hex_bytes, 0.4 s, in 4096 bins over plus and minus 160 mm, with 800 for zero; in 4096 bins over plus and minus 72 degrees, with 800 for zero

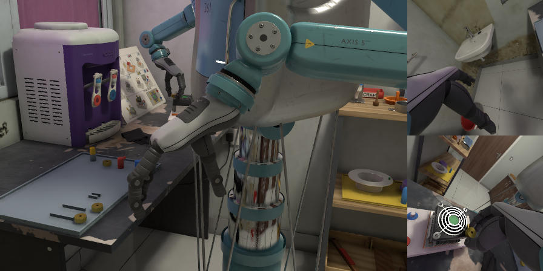R -106 319 1503, 0 100 0, 76 0 -64, 26, tips 15 26 125, 24 67 125, 6 67 125. L -27 241 483, 0 100 0, 90 0 43, 96, tips 15 12 123, 21 -106 124, 4 -106 125. Base. Camera 1163, 1 31 95, 100 -2 0

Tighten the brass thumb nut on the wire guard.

8048028017FF801824CC280384D8008007CD80D7FF7D580D800800800800800800000800800800800800800800800800800800800
